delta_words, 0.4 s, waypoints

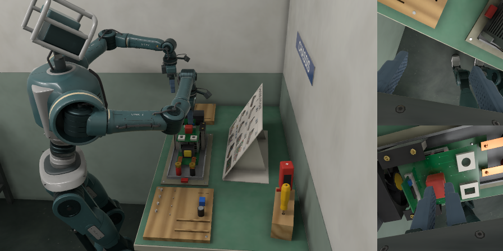R -27 822 1428, 1 100 0, -10 0 -99, 14. L -116 780 1698, 0 100 0, 11 0 -99, 84. Base. Camera 995, -2 51 86, 100 4 0

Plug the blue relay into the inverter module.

R right 16 down 46 near 157 tipaway 0 open 28 L right 0 B500500500
